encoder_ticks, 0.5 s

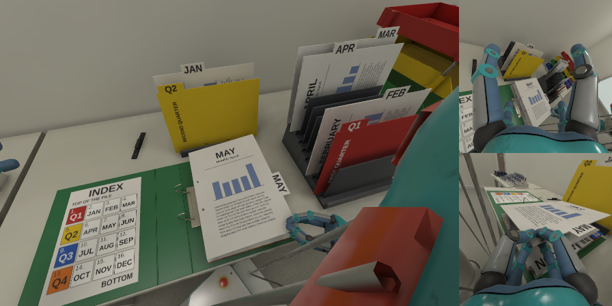R joints -38 -1 9 68 124 -71 -22, 135 -230 802, 83 54 -11, 38 -71 -59, 2, tips 0 -7 122, 7 0 123, 0 8 122, -7 0 122. L joints 23 43 -41 102 -63 30 -72, 450 90 1075, 31 -93 -18, 6 -17 98, 126, tips 0 73 123, 73 0 123, 0 -73 123, -73 0 123. Torso joints 626. Base. Head -40 52. Camera 133 -48 1214, 47 -40 -79, -64 -77 0
1612,2039,2154,2824,3456,1240,1802,2,0,-7,122,7,0,123,0,8,122,-7,0,122,2310,2540,1585,3204,1330,2386,1231,126,0,73,123,73,0,123,0,-73,123,-73,0,123,626,0,0,2048,1593,2639

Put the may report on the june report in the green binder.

1659,2042,2169,2730,3467,1209,1755,0,1,18,103,-33,1,72,1,-29,85,31,1,80,2310,2540,1585,3204,1330,2386,1231,126,0,73,123,73,0,123,0,-73,123,-73,0,123,626,0,0,2048,1593,2639
